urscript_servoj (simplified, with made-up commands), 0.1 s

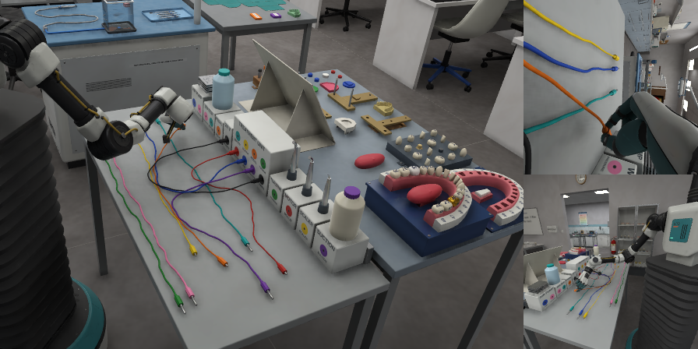R joints 8 34 86 69 -52 -105, 531 -385 48, 67 -19 -72, 26 97 -2, 1, tips 15 36 124, 16 58 126, 7 45 63, -10 42 56, -22 41 51. Torso joints 430. Base. Camera -1025 -1059 1022, 80 18 -57, 28 -96 9
servoj([0.1468, 0.6004, 1.5015, 1.2120, -0.9029, -1.8253])
rq_move(253)
set_thumb([0.015, 0.036, 0.124])
set_index([0.016, 0.058, 0.126])
set_middle([0.007, 0.045, 0.063])
set_ring([-0.010, 0.042, 0.056])
set_little([-0.022, 0.041, 0.051])
set_torso([0.430])
set_base([0.000, 0.000, 0.0000])

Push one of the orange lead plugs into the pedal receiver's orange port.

servoj([0.1214, 0.5957, 1.5238, 1.0604, -0.7854, -1.6284])
rq_move(255)
set_thumb([0.018, 0.060, 0.114])
set_index([0.021, 0.031, 0.114])
set_ring([-0.011, 0.042, 0.056])
set_little([-0.021, 0.042, 0.051])
set_base([0.000, 0.000, -0.0001])
